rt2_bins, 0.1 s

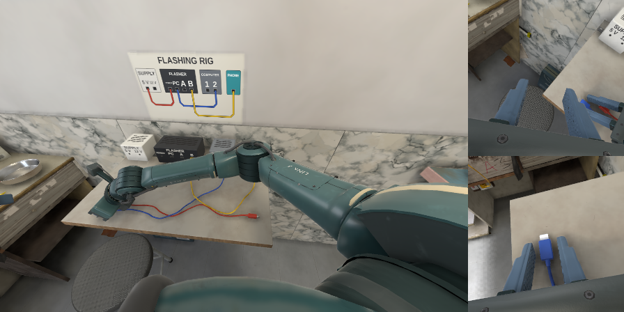R 525 208 15, 40 63 -66, 85 -53 0, 29. L 488 341 163, 73 -4 -68, -5 -100 1, 46. Base. Head -25 39. Camera 106 -37 438, 70 -33 -63, -43 -90 0

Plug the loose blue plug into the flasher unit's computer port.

0 128 128 128 128 128 128 254 128 128 128 128 128 128 149 128 128 128 128 128
